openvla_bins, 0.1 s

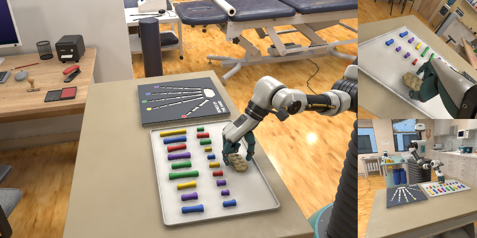R 176 120 1001, 8 89 45, -96 19 -20, 34, tips 15 13 124, 15 80 125, 6 44 75, -10 40 66, -21 39 60. Base. Camera 1458, -6 -85 -52

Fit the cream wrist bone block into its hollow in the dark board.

128 130 129 128 128 128 91 128 128 128 128 128 128 128 128 128 128 128 128 128 128 128 128 128 128
